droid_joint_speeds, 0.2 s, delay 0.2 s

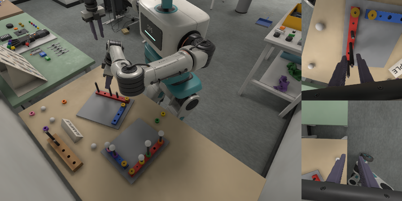R joints 78 92 -62 126 -80 103 112, 308 -400 227, 0 0 -100, -97 -23 0, 35. L joints 94 9 -101 111 -107 73 73, 383 -66 121, 25 -16 -95, 54 84 0, 26. Torso joints 345. Base. Camera 489 645 804, -30 -56 -77, -88 47 0

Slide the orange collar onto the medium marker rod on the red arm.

[0.02, -0.55, 0.06, -0.15, -0.19, 0.20, 0.07, 0.65, 0.24, 0.07, 0.29, 0.05, 0.36, 0.21, -0.11, 0.79, 0.000, 0.000, 0.000, 0.00]
